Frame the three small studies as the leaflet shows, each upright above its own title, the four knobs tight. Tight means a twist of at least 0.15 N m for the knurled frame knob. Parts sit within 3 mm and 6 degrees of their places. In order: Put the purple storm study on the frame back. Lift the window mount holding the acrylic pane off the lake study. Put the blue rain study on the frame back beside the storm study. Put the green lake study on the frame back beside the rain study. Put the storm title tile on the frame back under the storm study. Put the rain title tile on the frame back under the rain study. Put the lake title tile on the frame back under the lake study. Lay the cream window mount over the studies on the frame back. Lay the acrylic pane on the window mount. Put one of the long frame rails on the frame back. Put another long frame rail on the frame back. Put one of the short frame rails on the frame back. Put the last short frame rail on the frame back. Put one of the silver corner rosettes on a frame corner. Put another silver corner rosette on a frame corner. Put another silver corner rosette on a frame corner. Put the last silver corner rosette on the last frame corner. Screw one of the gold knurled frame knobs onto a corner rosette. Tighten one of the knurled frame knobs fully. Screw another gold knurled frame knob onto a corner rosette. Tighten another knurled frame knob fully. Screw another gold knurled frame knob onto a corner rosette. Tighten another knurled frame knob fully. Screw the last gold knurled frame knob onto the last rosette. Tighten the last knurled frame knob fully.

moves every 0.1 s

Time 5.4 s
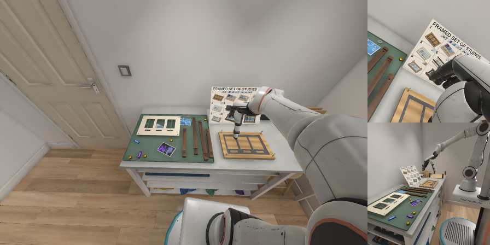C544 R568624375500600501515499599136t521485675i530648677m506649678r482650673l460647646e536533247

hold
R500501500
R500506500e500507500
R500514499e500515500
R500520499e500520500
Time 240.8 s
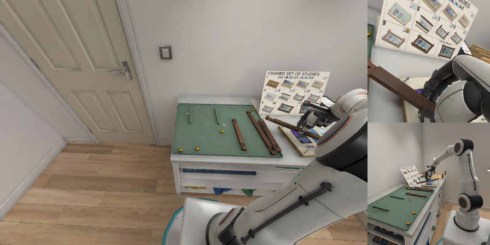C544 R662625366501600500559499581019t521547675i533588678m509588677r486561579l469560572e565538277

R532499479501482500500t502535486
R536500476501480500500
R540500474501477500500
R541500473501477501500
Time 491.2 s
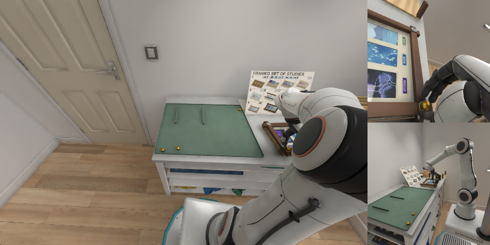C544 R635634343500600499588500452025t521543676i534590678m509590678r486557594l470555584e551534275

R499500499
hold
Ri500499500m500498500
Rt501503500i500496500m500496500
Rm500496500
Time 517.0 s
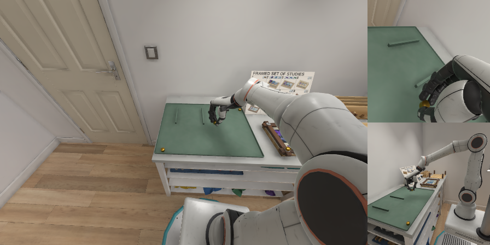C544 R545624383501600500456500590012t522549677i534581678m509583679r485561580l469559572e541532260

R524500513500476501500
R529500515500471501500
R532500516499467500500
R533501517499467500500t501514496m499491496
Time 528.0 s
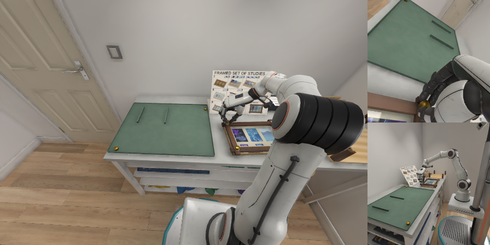C544 R567631391500600500405500530011t522549677i534581678m509583678r485561580l469559572e558543296

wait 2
R500500499
R500501499
R500502499
R499502499
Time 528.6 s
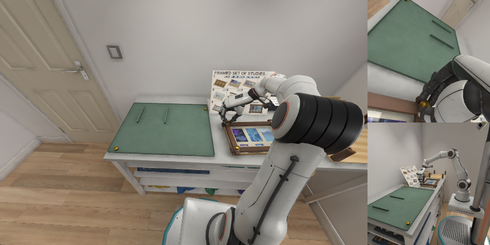C544 R567632391500600500405500530011t522549677i534581678m509583678r485561580l469559572e558543297

R499502499
R500503499
hold
hold
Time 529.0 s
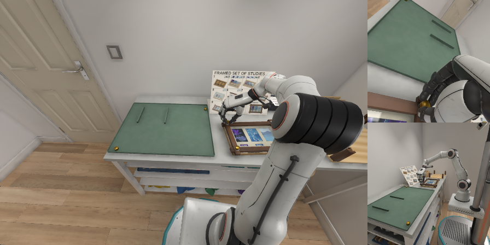C544 R567632392500600500405500530011t522549677i534581678m509582678r485561580l469559572e558543297

R500499499
R500496499
R500496499
hold
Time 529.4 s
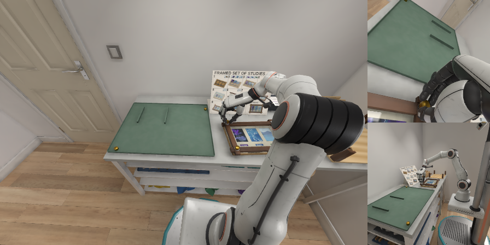C544 R567631391500600500405500530011t522549677i534581678m509583678r485561580l469559572e558543296

Rt500519494
hold
hold
R501499500
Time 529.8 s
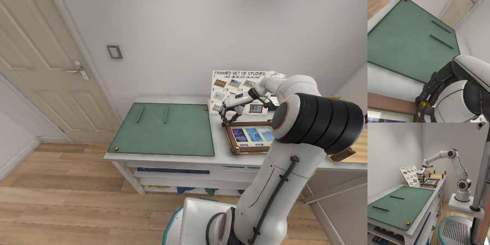C544 R567631391500600500405500530011t521549677i534581678m509583678r485561580l469559572e558543296

R503499502
R503499501
hold
hold
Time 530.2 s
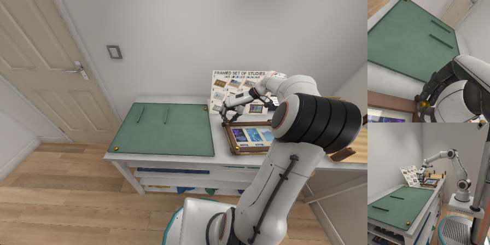C544 R568631392500600500405500530011t521549677i534581678m509583678r485561580l469559572e558543297

hold
R500500499
R500501499
R500502499
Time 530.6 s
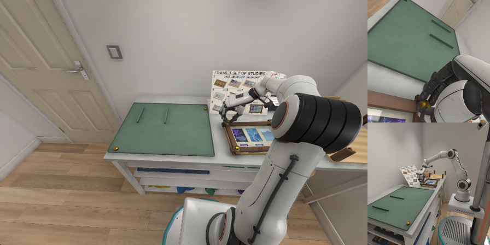C544 R568631392500600500405500530011t521549677i534581678m509583678r485561580l469559572e558543297

R500502499
R500502499
R500502499
R500502499
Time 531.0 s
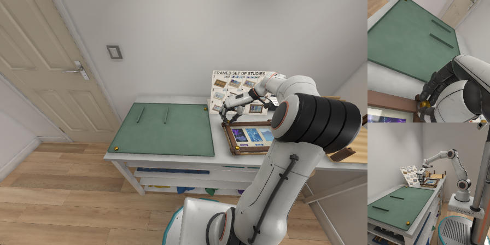C544 R568632392500600500405500530011t521549677i533580678m509583678r485561580l469559572e559543298

hold
hold
R500498499
R500495499
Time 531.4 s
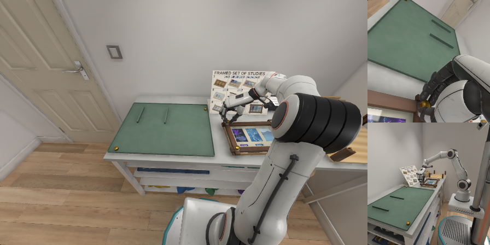C544 R568631392500600500405500530011t521549677i534581678m509583678r485561580l469559572e558543297

R499495499
R498497499
hold
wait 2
R500500499
